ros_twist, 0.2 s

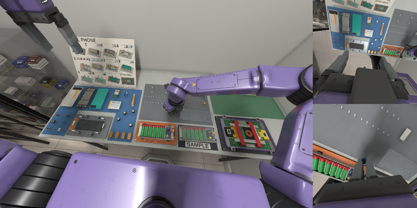R 393 -43 862, 1 0 -100, 63 -77 0, 12. L 406 346 1199, 0 0 -100, 0 -100 0, 94. Base. Head 7 58. Camera 118 9 1382, 53 7 -85, 12 -99 0

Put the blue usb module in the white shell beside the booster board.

right_twist: {linear: {x: -0.266, y: -0.037, z: -0.003}, angular: {x: 0.00, y: -0.02, z: -1.51}}
right_gripper: {position: 0.000}
left_twist: {linear: {x: 0.000, y: 0.000, z: 0.000}, angular: {x: 0.00, y: 0.00, z: 0.00}}
left_gripper: {position: 0.094}
cmd_vel: {linear: {x: 0.000, y: 0.000}, angular: {z: 0.00}}
head: {pan: 0.00, tilt: 0.00}
